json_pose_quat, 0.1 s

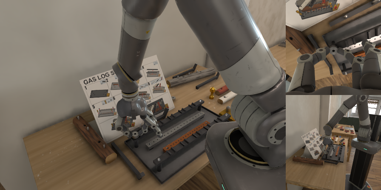R 383 -243 87, -1 -1 -100, -99 -12 1, 20, tips 0 -23 174, 30 95 176, 0 21 177, -30 97 176. Base. Camera 347 351 644, -1 -84 -54, -100 5 -6
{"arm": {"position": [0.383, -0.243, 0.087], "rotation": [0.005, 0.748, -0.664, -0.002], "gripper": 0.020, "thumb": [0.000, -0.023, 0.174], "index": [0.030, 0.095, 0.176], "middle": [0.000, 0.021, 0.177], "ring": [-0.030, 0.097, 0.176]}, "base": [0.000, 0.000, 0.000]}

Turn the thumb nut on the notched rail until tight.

{"arm": {"position": [0.383, -0.243, 0.091], "rotation": [0.005, 0.724, -0.690, -0.002], "gripper": 0.005, "thumb": [0.000, 0.014, 0.154], "middle": [0.000, -0.033, 0.140]}}
